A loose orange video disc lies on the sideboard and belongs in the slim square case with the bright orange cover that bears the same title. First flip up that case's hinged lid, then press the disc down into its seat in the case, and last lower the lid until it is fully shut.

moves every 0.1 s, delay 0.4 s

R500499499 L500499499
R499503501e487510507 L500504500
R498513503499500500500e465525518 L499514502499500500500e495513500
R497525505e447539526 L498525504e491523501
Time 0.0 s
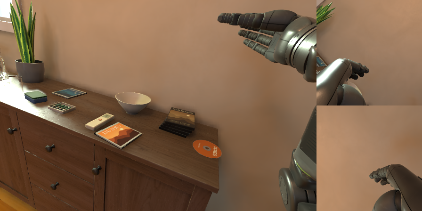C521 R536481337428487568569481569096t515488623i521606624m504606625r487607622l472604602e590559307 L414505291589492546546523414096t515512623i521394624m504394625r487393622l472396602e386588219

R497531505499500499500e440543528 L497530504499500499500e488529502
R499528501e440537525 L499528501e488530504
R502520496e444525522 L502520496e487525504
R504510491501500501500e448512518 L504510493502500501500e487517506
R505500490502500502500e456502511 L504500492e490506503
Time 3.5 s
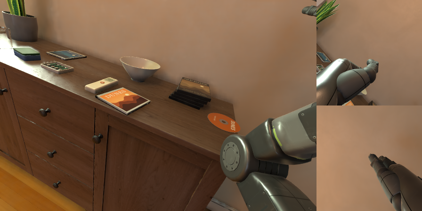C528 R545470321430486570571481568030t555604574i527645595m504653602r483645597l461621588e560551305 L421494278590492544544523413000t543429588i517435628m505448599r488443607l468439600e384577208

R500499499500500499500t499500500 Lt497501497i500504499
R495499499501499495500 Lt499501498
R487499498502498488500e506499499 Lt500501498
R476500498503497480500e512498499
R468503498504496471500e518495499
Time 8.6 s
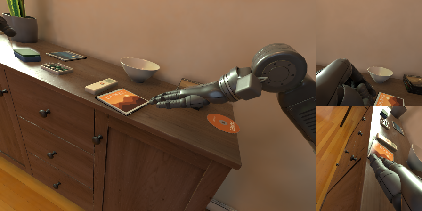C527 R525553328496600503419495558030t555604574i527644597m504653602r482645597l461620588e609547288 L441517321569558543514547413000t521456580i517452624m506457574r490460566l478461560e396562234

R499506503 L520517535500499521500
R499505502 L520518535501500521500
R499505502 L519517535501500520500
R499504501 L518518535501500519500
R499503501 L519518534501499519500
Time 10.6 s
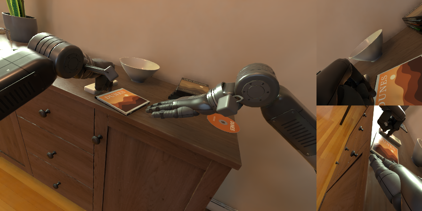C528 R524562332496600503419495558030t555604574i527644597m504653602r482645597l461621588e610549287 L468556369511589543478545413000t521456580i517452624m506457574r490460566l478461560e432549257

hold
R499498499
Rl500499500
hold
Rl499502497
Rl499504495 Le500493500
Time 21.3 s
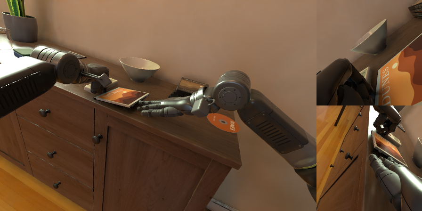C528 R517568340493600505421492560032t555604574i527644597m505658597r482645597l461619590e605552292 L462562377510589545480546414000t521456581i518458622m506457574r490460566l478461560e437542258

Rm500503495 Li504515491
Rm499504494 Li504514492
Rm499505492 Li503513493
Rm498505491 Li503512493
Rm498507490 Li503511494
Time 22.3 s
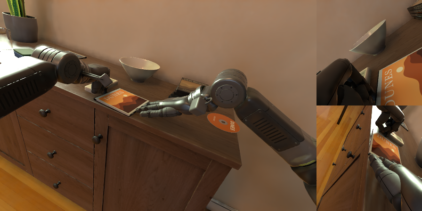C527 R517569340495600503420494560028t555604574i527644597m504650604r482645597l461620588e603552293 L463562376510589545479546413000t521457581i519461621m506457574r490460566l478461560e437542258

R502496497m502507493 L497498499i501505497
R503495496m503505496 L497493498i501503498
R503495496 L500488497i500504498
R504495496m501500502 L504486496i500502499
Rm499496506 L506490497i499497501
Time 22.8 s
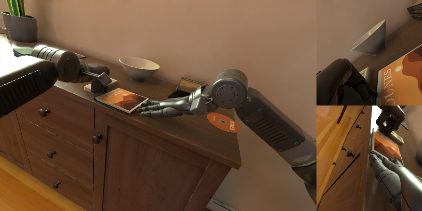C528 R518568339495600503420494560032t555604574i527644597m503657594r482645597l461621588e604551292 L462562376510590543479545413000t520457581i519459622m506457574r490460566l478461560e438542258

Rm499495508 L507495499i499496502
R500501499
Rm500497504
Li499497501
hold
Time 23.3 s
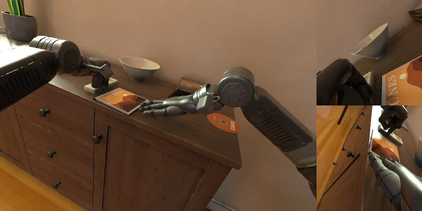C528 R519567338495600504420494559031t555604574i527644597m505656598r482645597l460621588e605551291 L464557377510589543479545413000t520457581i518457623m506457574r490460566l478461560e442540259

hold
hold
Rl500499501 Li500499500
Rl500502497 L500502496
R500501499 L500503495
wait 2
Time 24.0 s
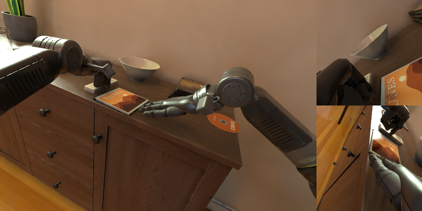C528 R519567338496600503420494559030t555604574i527644597m505653602r482645597l461621588e605551291 L464558377510589543479545413000t521456581i517453624m506457574r490460566l478461560e443539259

hold
R502501506500494500500 L500500492
R505503511500489500500 L500502487
R504503511500490500500 L499506487
L500508492
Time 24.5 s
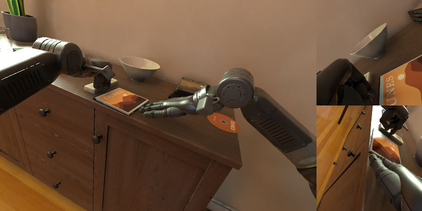C528 R519568338496600503420494559030t555604574i527644597m505653602r482645597l461621588e605551291 L464558376510589543479545413000t521456581i517452624m506457574r490460566l478461560e441540258

R500499500 L500508496
L500507497i499497501e501503501
hold
hold
Li500498501
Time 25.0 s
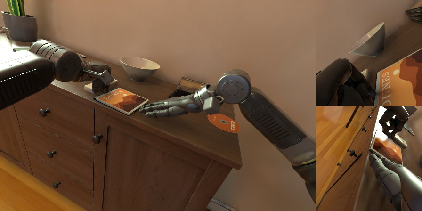C528 R521569342495600503414494550030t555604574i527644597m505653602r482645597l461621588e605552291 L464561373510589544479545413000t521456581i517451624m506457574r490460566l478461560e433540256

Li500499500
Li500501500
Li500504499
Li501505499
R500497499 Li501505498
Li501507498
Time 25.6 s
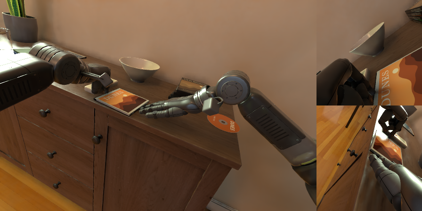C528 R521569342495600503414494550030t555604574i527644597m505653602r482645597l461621588e605553292 L464561373510589544479545413000t521456581i517448626m506457574r490460566l478461560e432540257

Rl500499501 Li501506498
Rl499502497 Li501505498
Li501507498
hold
R498499499 L501507497i501506498
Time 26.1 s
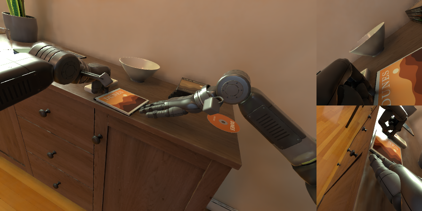C528 R521569342495600503414494550030t555604574i527644597m505653602r482645597l461621588e605552292 L464561374510589544479545413000t521456581i517449625m506457574r490460566l478461560e432540256

R497500500 L501512497i501508497
R495502501 L501516496i502509497
R495503501 L502520497i502509497
R496503501500501500500 L503522498
R497501501 Li502512495
L503521499i502513495
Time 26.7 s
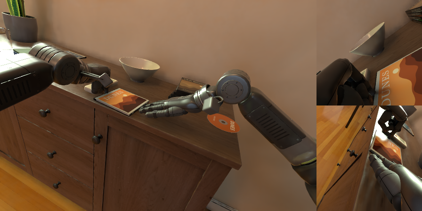C527 R520569342495600503414494550030t555604574i527644597m505653602r482645597l460621588e604553292 L464561374511589545479546414000t521456581i517448626m506457574r490460566l478461560e431541256

Rm499501499 Li502515494
Li502515494
Li503516494
R497499501 L505522498
R495500503m498501498 L507523498i503516494
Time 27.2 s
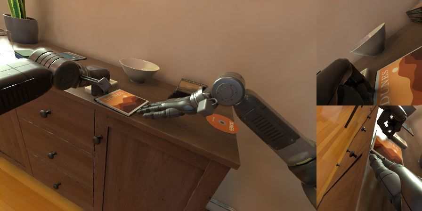C527 R519570344494600503414494551029t555604574i527644597m505653603r482645597l460621588e603554293 L463562374511588547480548415000t521456581i517447626m506457574r490460566l478461560e430542257

R494500503 L510523497i502518493
R494501503m498503496l500499501 L511523497
R494500502m498503496l500502497e494495504 L511523497
R495499502m498505495 Li504520492
R496498502 Li504522492
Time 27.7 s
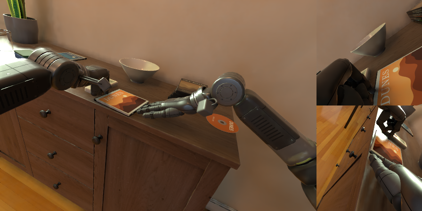C527 R518570344494600504414493551028t555604574i527644597m505650605r482645597l460621588e603554294 L463562374511588547481548415000t521456581i517445627m506457574r490460566l478461560e429542257

R497497501m498508492 Li504523491
R497495501m497509491
R497494501m497510490 L511522498i504523491
R497493501m497511489 Li504523491
R498492501m498513486
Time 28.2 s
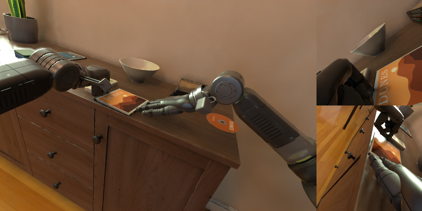C527 R517569345493600504414492551026t555604574i527644597m505646608r482645597l461621588e603552294 L464562373510587547481549415000t521456581i516444627m506457574r490460566l478461560e429541257

R498491501m498515482 Li505524491
R497491501m498516480
Rm497516479 Li505524490
R496495501 Li505526489
Rm497517476
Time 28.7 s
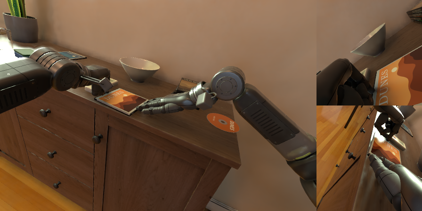C527 R518567344495600503414494551026t555604574i527644597m504646610r482645597l461621588e602551294 L464562373510587547481548415000t521456581i516445627m506457574r490460566l478461560e429541256

Rm497516478 L512523497i505525490
hold
Rm497515478 Li505526489
Rm497516476 Li506527488
L513523496i506528488
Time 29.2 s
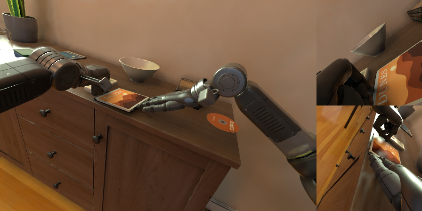C527 R518565344495600503414494551028t555604574i527644597m505649607r482645597l461621588e601551294 L463562373510588547481548415000t521456581i516445626m506457574r490460566l478461560e429541256

R495499501m496515477 L514524496i505527489
R495499502m496514477l500499501 L515525496
R495499502m496514477l499502497 L515525496
Rm496514477 Li506528488
hold
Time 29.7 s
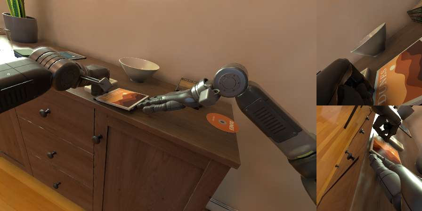C527 R518565344494600503414493551029t555604574i527644597m505652605r482645597l461621588e602551294 L463562373510588547481548415000t521456581i516445626m506457574r490460566l478461560e428541256

Rm496509485
Rm496512480
R496500501m496508486 Li506529487
R498500501m496511481 Li506530487
Rm496510482
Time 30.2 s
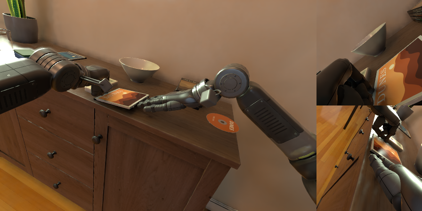C527 R518565344494600504414493551030t555604574i527644597m505653603r482645597l460621588e602551294 L463562373509587548481549415000t521456581i516445626m506457574r490460566l478461560e428541256

R497499501 L514525496
Rm497509483 Li506531486
Rm499510484 Li506531485
Rm500510485
R497500501m501510488 Li507531485
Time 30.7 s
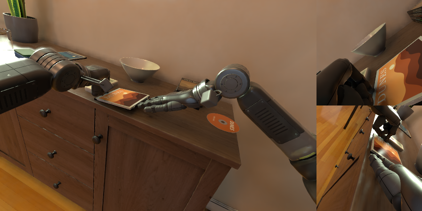C527 R519565344494600504414493551029t555604574i527644597m503652603r482645597l460621588e602551294 L464562373510587548481549415000t521456581i516446626m506457574r490460566l478461560e429541256

R497502501m502510489 L512526496i507532484
R498504500500499499500m502511489 L512527496
R497505500m502511489
R497504500m503511489l500499501 L512528496i507533483
Rl500502497
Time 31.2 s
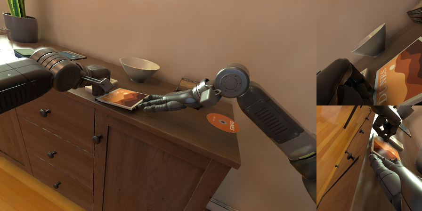C527 R519565344495600503415494552029t555604574i527644597m501651599r482645597l460621588e602551294 L464562373510587548481549415000t521456581i516446626m506457574r490460566l478461560e428541256

Rm504511488
Rm504510488
hold
Rm504510488
R495497500
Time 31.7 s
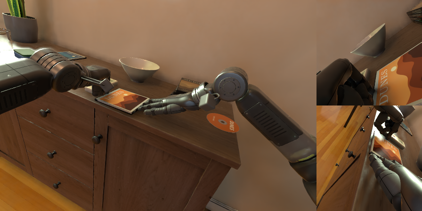C527 R519568344495600503415494552029t555604574i527644597m502651603r482645597l461620589e603552294 L464562373510587548481549415000t521456581i516447626m506457574r490460566l478461560e428541256

R496494500
R495491500m504512483 L511527497
R495489500m505511484
R495489500m504512484 L510526498
R495489500m505511485 L509524498
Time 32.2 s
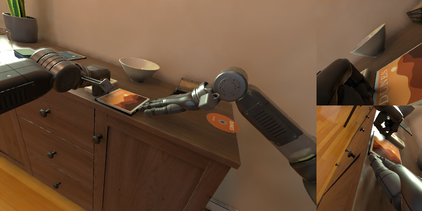C527 R519567344495600503415494552029t555604574i527644597m503651605r482645597l461621588e603551294 L464562373510587548481549415000t521456581i516447626m506457574r490460566l478461560e428541256

R495490500 L508523498i507533483
R495492500m504509487 L508521498i507533482
R495495500m504508487 L508521498
Rm503506490 Li507531483
R496501499 Li507531483
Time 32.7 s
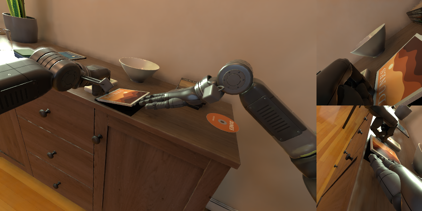C527 R519562344494600504415493552031t555604574i527644597m505656598r482645597l461621588e602550294 L464562373510587548481549415000t521456581i516448626m506457574r490460566l478461560e429541256

Rm502499502
Rm502496507 L507521497
Rm501495510
Rm501494511
Rm501494510l500499501
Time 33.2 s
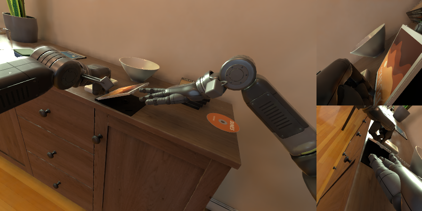C527 R519560344493600505415492552036t555604574i527644597m506666581r482645597l461621588e601549294 L464561373510588547480548415000t521456581i517450625m506457574r490460566l478461560e430541256

Rm501494510l499502497
Rm501494509
Rm501494508
hold
Rm501498502
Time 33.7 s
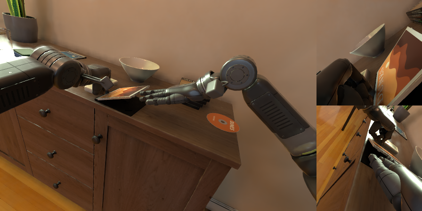C527 R519560344493600505415492552032t555604574i527644597m505659596r482645597l461620589e602549294 L464561373510588547480548415000t521456581i517450625m506457574r490460566l478461560e430541257

hold
hold
Rm500502497 Li506528484
Rm500503496
R502501497m500504495 L505520498i506527484
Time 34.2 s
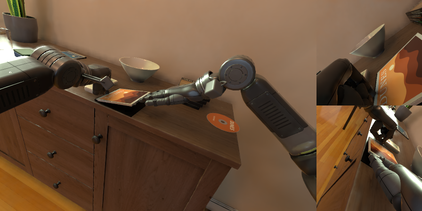C527 R519560343494600504414493551027t555604574i527644597m505648608r482645597l460621588e601549294 L465561373511588547480548415000t521456581i517452624m506457574r490460566l478461560e430541256

R508503495500500501500 L504518499
R509508496501500502500m500507493 L503516500i505525485
R507514499501501502500 L501515501
R500517502501501502500m500502498l500502497 L500514501i505521486
R496515503501501502500m500499501 L500512500i504518488
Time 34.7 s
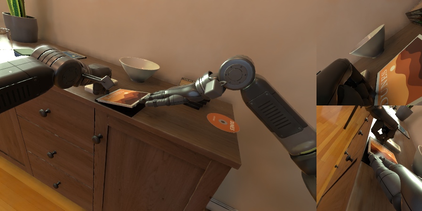C527 R520561342495600504414494551028t555604574i527644597m505650605r482645597l460621588e602549293 L465561373511588547480548415000t521456581i518456623m506457574r490460566l478461560e430541257

R491511504502501502500 L500511500
R489508506m499502498e497501502 L500510500i503514491
R490504505501500501500 Li503511493
Rm500506494 L502510499i502508495
R495500500 Li502508495
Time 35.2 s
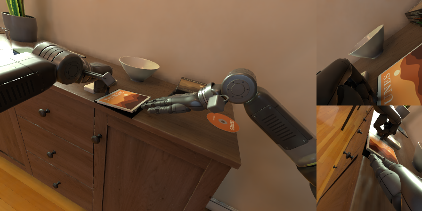C528 R521567343491599506416489552028t555604574i527644597m505649607r482645597l461621588e606553291 L465560374511589545479546414000t521456580i520466618m506457574r490460566l478461560e433540257

Rm502509491 Li501507496
Rm503510490 L504510499i501504498
Rm503512488 Li501503499
Rm504512487 L504510499i501503499
Rm504512486 Li500502499
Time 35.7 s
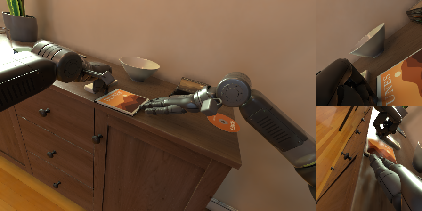C528 R519568344490599507416487553025t555604574i527644597m502644611r482645597l461621588e606552291 L464560374510589544479545413000t521457581i520466618m506457574r490460566l478461560e433540257

Rm505511486 Li500502499
R497499499499498499500 L505509499i500502499
R501499499498495496500m505511486 L505508499i500502499
R504498499496493494500m505511485 L505506499i500501499
R507499498497492494500 L504499499i500501500
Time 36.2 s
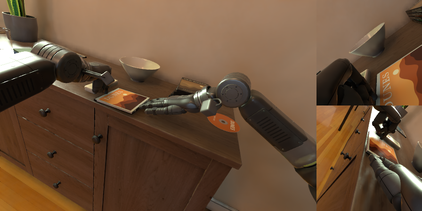C528 R519568345490599507417487554028t555604574i527644597m502650606r482645597l461621588e606553291 L464560374510589544479545413000t520458581i519460622m506457574r490460566l478461560e433541257

R507499496498494497500m505507489 L504493498i499500500
R505499496500496499500m504505491 L504492496i499500500
R503498496m501503494 L503493494i500499501
Rm497494509 L499497494i500498501
R500500498m496492513 Li500498501
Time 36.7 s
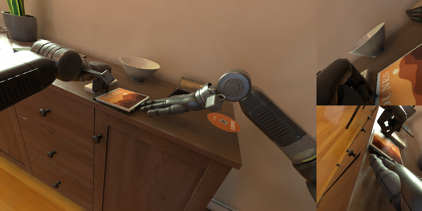C528 R522568343495600503412494547033t555604574i527644597m507660593r482645597l461621588e605552291 L465559374510590543479544413000t521457581i518457623m506457574r490460566l478461560e435540257

Rm497492512l500499501
R500501499l499502497 Li499498501
Rm499498502 Li499498501
hold
hold
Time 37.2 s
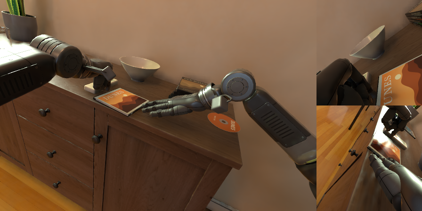C528 R523568343495600503411494546031t555604574i527644597m505655600r482645597l461621588e606552290 L465558373510589544479545413000t521456581i518454624m506457574r490460566l478461560e433539256

R499501499
Rl500502497
hold
R499500498
hold
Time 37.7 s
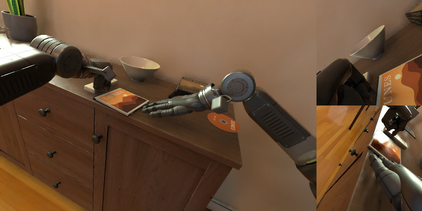C528 R523568343495600503411494546030t555604574i527644597m504653602r482645597l460621588e606552290 L465558373510589544479545413000t521456581i517452624m506457574r490460566l478461560e433539256

hold
R496500495500503500500 L499502498
R489500488500508500500 L497505498
R488500486500509500500 L496507498
R492499491 L496507497
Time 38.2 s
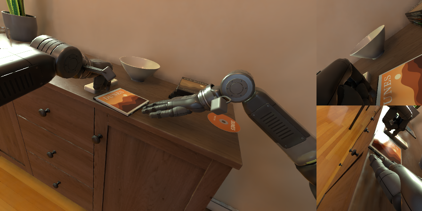C528 R523568342495600503411494546030t555604574i527644597m504653602r482645597l461620588e606552290 L465558373510589543479545413000t521456581i517452624m506457574r490460566l478461560e433539256

L498507498e501503501
L500507498i500501500
L501506498
Li500501500
hold
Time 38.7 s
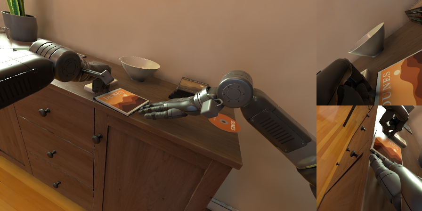C528 R520569339495600503416494554030t555604574i527644597m504653602r482645597l461620588e606552290 L464561373510589544479545413000t521456581i517452625m506457574r490460566l478461560e432540256

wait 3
Li500502499
R500498500
Li501503499
Li500501500
hold
